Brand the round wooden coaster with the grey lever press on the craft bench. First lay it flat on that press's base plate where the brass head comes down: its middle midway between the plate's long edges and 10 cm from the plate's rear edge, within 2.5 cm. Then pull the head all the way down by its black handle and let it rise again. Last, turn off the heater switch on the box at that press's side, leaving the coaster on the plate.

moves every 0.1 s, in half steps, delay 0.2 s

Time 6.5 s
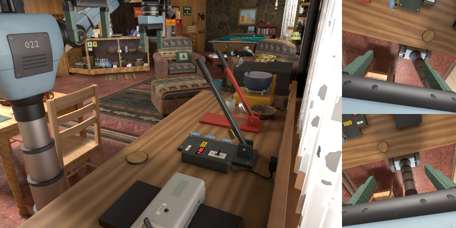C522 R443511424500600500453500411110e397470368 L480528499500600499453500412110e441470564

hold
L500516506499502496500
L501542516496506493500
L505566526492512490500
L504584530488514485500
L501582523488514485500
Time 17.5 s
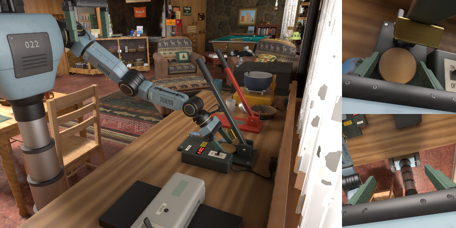C522 R443511424499600500454500411110e397470368 L556619456563571468454500411096e456564506

L457476523
L440460533
L432444536
L437426532501500502500
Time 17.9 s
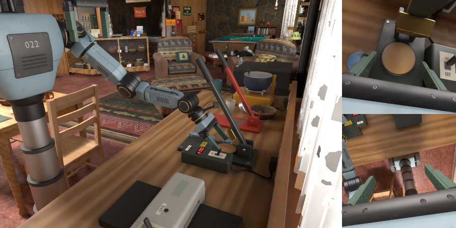C522 R443511424499600500454500411110e397470368 L548613460563571468454500411096e450570517

L448412526501500504500
L455404522502500506500
L457404521502500506500
L458404521502500506500
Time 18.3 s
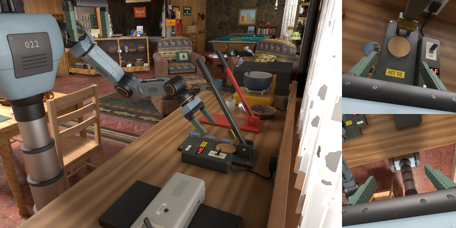C522 R443511424499600500453500411110e397470368 L535595466562572469454500411096e446571531

L458402521502500506500
L458402521502500506500
L457402521502502506500
L457400521502502506500
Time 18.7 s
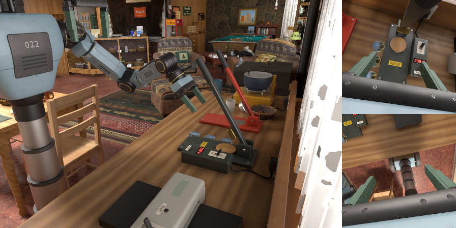C522 R443511424499600500454500411110e397470368 L526574471559575470454500411096e449567537

L460400520502500506500
L465398516502500506500
L476394510e546438499
L494392500501500504500e557412506
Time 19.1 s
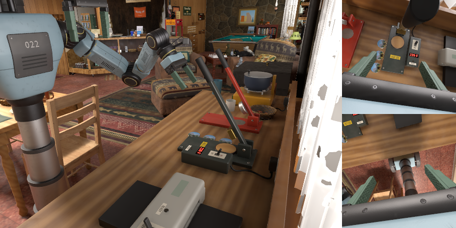C522 R443511424499600500454500411110e397470368 L516550475556578471453500411096e455559538

L513394494e557396506
L529400486501500502500e550396498
L536412481e539404491
L532430483e528424488
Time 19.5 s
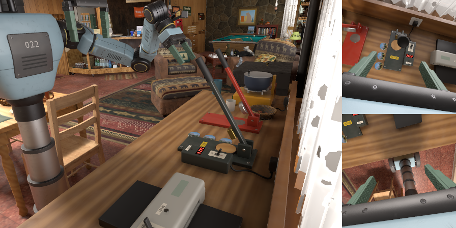C522 R443511424500600500454500411110e397470368 L519527473555579471454500411096e467539538

L523450488e516446492
L513474494e508470497
Le502492499
L500500500
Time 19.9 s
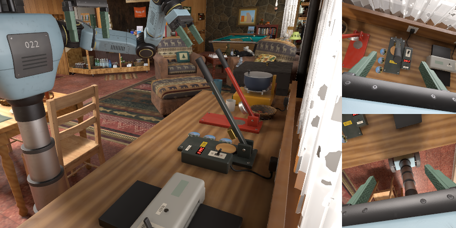C522 R443511424499600500454500411110e397470368 L523519471554579471453500411096e471526537

hold
hold
hold
hold
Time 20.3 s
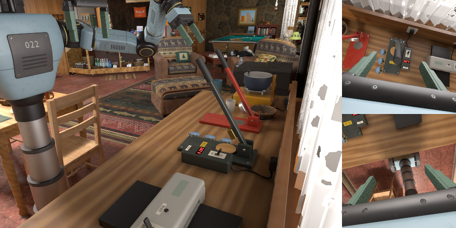C522 R443511424500600500453500411110e397470368 L523518471554579471453500412096e471526537

hold
hold
hold
hold
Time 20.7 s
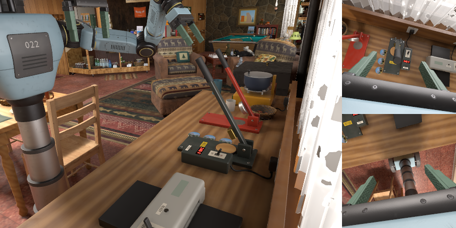C522 R443511424500600500453500411110e397470368 L523518471555579471453500412096e471526537

hold
hold
hold
hold
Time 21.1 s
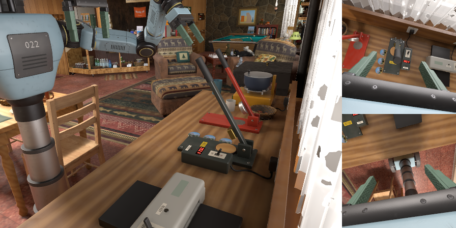C522 R443511424499600500454500411110e397470368 L523519471554579471453500412096e471526537

hold
hold
hold
hold
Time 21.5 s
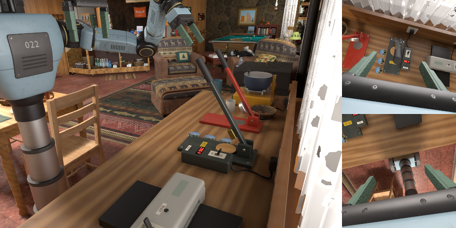C522 R443511424499600500453500411110e397470368 L523519471554579471453500412096e471526537

hold
hold
hold
hold
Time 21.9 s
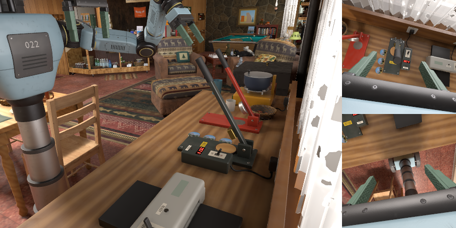C522 R443511424499600500453500411110e397470368 L523519471554579471453500412096e471526537

hold
hold
hold
hold
